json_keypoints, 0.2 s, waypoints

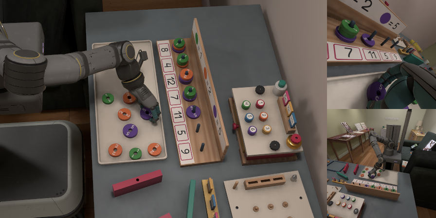R 483 -113 17, 0 0 -100, 59 -81 0, 38, tips 13 15 104, 18 65 105, 3 66 105. Base. Camera 385 -813 1226, 10 50 -86, 99 -10 6
{"arm": {"points": [483.3, -112.9, 137.0, 466.3, -89.5, 17.0, 500.4, -136.1, 17.0], "thumb": [12.9, 14.9, 104.3], "index": [18.1, 64.5, 105.0], "middle": [3.5, 65.9, 104.6]}, "base": [0.0, 0.0, 0.000]}

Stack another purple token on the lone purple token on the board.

{"arm": {"points": [484.2, -113.3, 150.2, 471.7, -95.9, 30.3, 496.9, -130.4, 30.2], "thumb": [13.8, 24.6, 103.4], "index": [17.1, 56.0, 104.1], "middle": [3.5, 60.9, 104.6]}, "base": [0.0, -0.1, 0.000]}
